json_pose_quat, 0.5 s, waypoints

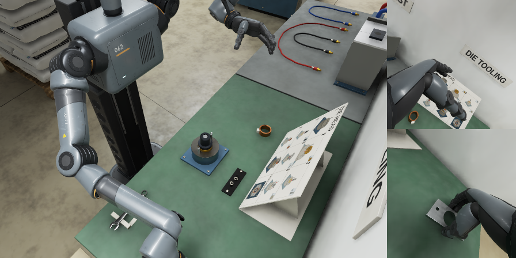R 708 -377 19, 1 0 -100, 98 21 1, 50, tips 16 12 124, 26 79 125, 6 79 125, -13 40 62. L 469 228 404, 61 -75 -27, -78 -62 -3, 96, tips 17 13 122, 29 -106 123, 6 -107 125, -18 -107 121. Base. Camera 831 -518 918, -43 49 -76, 78 63 -3
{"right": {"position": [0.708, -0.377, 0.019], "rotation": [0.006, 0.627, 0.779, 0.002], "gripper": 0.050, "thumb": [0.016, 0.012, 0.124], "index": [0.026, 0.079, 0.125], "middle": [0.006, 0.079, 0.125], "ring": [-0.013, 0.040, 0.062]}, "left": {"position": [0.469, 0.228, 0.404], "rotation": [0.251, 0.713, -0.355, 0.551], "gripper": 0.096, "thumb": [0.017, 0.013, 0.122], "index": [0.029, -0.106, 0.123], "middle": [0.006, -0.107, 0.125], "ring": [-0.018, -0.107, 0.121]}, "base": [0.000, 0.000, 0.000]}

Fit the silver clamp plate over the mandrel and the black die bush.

{"right": {"position": [0.709, -0.377, 0.038], "rotation": [0.010, 0.627, 0.779, 0.005], "gripper": 0.035, "thumb": [0.018, 0.036, 0.120], "index": [0.025, 0.068, 0.124], "middle": [0.006, 0.067, 0.122], "ring": [-0.013, 0.041, 0.057]}, "left": {"position": [0.468, 0.229, 0.404]}}
